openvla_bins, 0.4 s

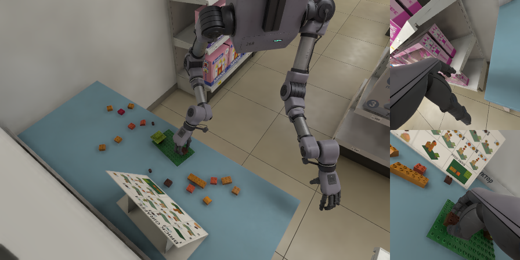R -59 106 1291, 1 63 78, -73 54 -42, 26, tips 14 26 124, 22 66 126, 5 67 125, -12 43 56, -28 40 51. L 530 279 1049, 4 61 79, -14 -78 61, 96, tips 15 12 123, 26 -105 124, 5 -106 125, -16 -106 122, -40 -102 103. Base. Camera 1121, -4 -61 -79

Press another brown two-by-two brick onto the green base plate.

128 130 131 128 128 128 28 128 128 128 128 128 128 128 128 128 128 128 128 128 128 128 128 128 128 128 128 128 255 128 128 128 128 128 128 128 128 128 128 128 128 128 128 128 128 128 128
